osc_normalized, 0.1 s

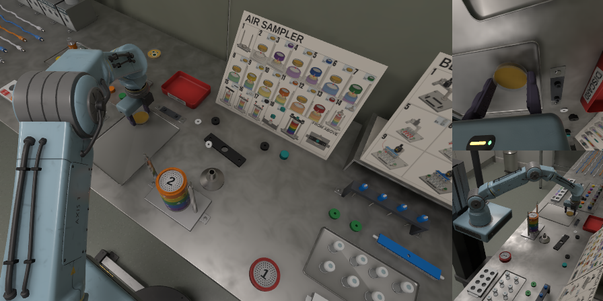R 599 378 22, 0 0 -100, 100 1 0, 54. Base. Camera 285 -125 664, 45 26 -86, 55 -83 4

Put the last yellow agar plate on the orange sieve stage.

[0.000, 0.000, 0.056, 0.000, 0.000, 0.000, -0.40, 0.000, 0.000, 0.000]
